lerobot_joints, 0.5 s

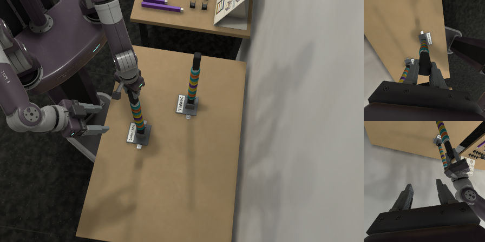R joints 21 11 -2 112 -128 -63 71, 452 -170 666, 33 62 -71, -88 47 0, 60. L joints -28 15 25 102 0 39 122, 382 21 470, -1 0 -100, -100 -8 1, 29. Torso joints 906. Base. Camera 845 -329 1568, -21 32 -93, 78 63 4
{"right_j1.pos": 20.7, "right_j2.pos": 10.8, "right_j3.pos": -1.5, "right_j4.pos": 112.2, "right_j5.pos": -128.4, "right_j6.pos": -63.5, "right_j7.pos": 71.1, "right_grip.pos": 63, "left_j1.pos": -27.5, "left_j2.pos": 14.5, "left_j3.pos": 25.0, "left_j4.pos": 101.9, "left_j5.pos": 0.0, "left_j6.pos": 38.9, "left_j7.pos": 122.3, "left_grip.pos": 31, "t1.pos": 906.5, "forward.pos": 0.0, "left.pos": 0.0, "turn_left.pos": 0.0}

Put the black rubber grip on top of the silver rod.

{"right_j1.pos": 20.7, "right_j2.pos": 10.8, "right_j3.pos": -1.6, "right_j4.pos": 112.1, "right_j5.pos": -128.5, "right_j6.pos": -63.5, "right_j7.pos": 71.1, "right_grip.pos": 63, "left_j1.pos": -27.5, "left_j2.pos": 14.3, "left_j3.pos": 25.4, "left_j4.pos": 102.1, "left_j5.pos": -0.3, "left_j6.pos": 38.1, "left_j7.pos": 58.8, "left_grip.pos": 20, "t1.pos": 906.3, "forward.pos": 0.2, "left.pos": -0.2, "turn_left.pos": 0.0}
